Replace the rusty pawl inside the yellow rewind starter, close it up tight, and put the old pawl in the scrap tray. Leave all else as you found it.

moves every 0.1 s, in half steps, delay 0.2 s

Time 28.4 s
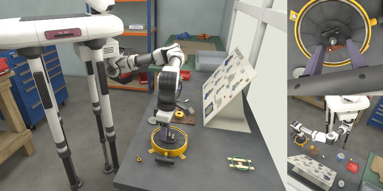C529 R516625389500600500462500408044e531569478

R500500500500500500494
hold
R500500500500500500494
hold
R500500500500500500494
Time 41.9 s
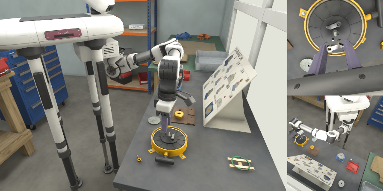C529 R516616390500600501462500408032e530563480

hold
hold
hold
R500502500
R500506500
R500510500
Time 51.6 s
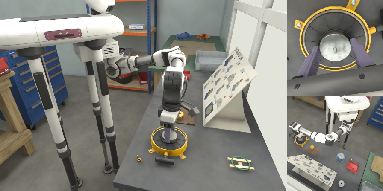C529 R520624388500600500462500408058e532572477

hold
hold
R500482500
R498462498500502500492
R487444491500508500500
R471440480500516500500
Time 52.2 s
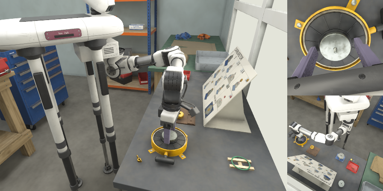C529 R520623388500600500462500408072e532571477

R441458458500526500500
R416482442500536500500
R403502432500542500492
R407514434500546498500
R420532443500546500492
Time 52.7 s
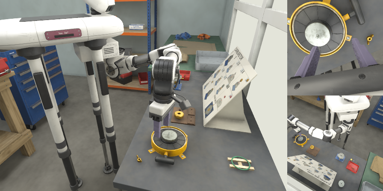C529 R509612380500600500446500416064e525567468

R439546456498544500500
R464550474498538500492
R483544489498530500500
R496528496500518500500
hold
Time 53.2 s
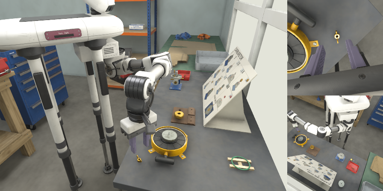C529 R491620367500600500418500443040e516572453

hold
hold
R500510500500496500490
R500524500500494500500
R500536502500494500500
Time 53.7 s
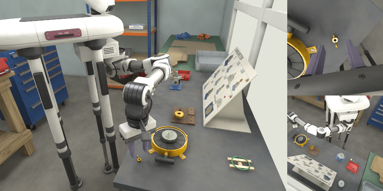C529 R491624366500600500414500449040e516574452

R502538502
R502532500
R500524500
R498512500
hold
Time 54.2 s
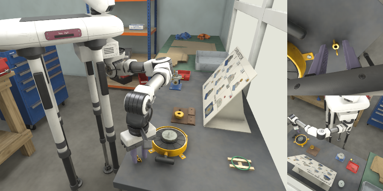C529 R491632366500600500416500447030e518578453

hold
R500500500500500500470
hold
hold
hold
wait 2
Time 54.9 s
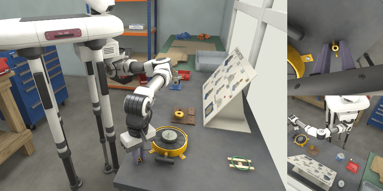C529 R491633367500600500415500447014e518578453

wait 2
R502484500
R502468500
R506448504
R513440511
R532434524
